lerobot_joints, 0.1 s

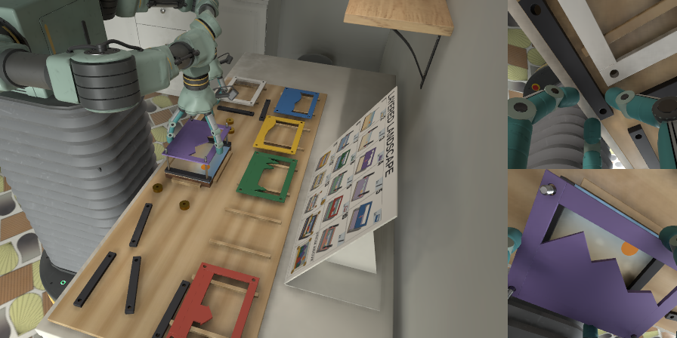R joints 99 14 -102 106 -112 93 -27, 430 -7 912, 0 -1 -100, -1 -100 1, 139, tips 0 -79 147, 68 37 147, -68 37 147. L joints 66 64 -77 135 -140 110 34, 342 281 845, 0 -1 -100, 100 0 0, 30, tips 0 23 146, 20 -12 147, -20 -12 146. Torso joints 331. Base. Camera 770 -735 1499, -19 73 -66, 96 28 3
{"right_j1.pos": 99.1, "right_j2.pos": 14.4, "right_j3.pos": -102.5, "right_j4.pos": 106.4, "right_j5.pos": -112.3, "right_j6.pos": 93.4, "right_j7.pos": -26.8, "right_grip.pos": 98, "right_thumb_x.pos": 0.0, "right_thumb_y.pos": -78.6, "right_thumb_z.pos": 147.1, "right_index_x.pos": 67.8, "right_index_y.pos": 36.7, "right_index_z.pos": 147.2, "right_middle_x.pos": -67.9, "right_middle_y.pos": 36.7, "right_middle_z.pos": 147.1, "left_j1.pos": 66.2, "left_j2.pos": 64.0, "left_j3.pos": -77.5, "left_j4.pos": 135.2, "left_j5.pos": -139.7, "left_j6.pos": 110.2, "left_j7.pos": 34.5, "left_grip.pos": 21, "left_thumb_x.pos": 0.0, "left_thumb_y.pos": 22.8, "left_thumb_z.pos": 146.2, "left_index_x.pos": 19.7, "left_index_y.pos": -11.6, "left_index_z.pos": 146.7, "left_middle_x.pos": -19.9, "left_middle_y.pos": -11.5, "left_middle_z.pos": 146.4, "t1.pos": 331.5, "forward.pos": 0.0, "left.pos": 0.0, "turn_left.pos": 0.0}

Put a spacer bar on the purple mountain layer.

{"right_j1.pos": 98.2, "right_j2.pos": 14.4, "right_j3.pos": -103.0, "right_j4.pos": 106.5, "right_j5.pos": -113.1, "right_j6.pos": 92.8, "right_j7.pos": -26.5, "right_grip.pos": 87, "right_thumb_x.pos": 0.0, "right_thumb_y.pos": -76.6, "right_thumb_z.pos": 147.8, "right_index_x.pos": 48.8, "right_index_y.pos": 33.1, "right_index_z.pos": 151.2, "right_middle_x.pos": -48.9, "right_middle_y.pos": 33.3, "right_middle_z.pos": 151.1, "left_j1.pos": 66.2, "left_j2.pos": 64.0, "left_j3.pos": -77.5, "left_j4.pos": 135.2, "left_j5.pos": -139.7, "left_j6.pos": 110.2, "left_j7.pos": 34.5, "left_grip.pos": 21, "left_thumb_x.pos": 0.0, "left_thumb_y.pos": 22.8, "left_thumb_z.pos": 146.3, "left_index_x.pos": 19.8, "left_index_y.pos": -11.6, "left_index_z.pos": 146.6, "left_middle_x.pos": -20.4, "left_middle_y.pos": -11.7, "left_middle_z.pos": 146.3, "t1.pos": 331.5, "forward.pos": 0.0, "left.pos": -0.1, "turn_left.pos": 0.0}
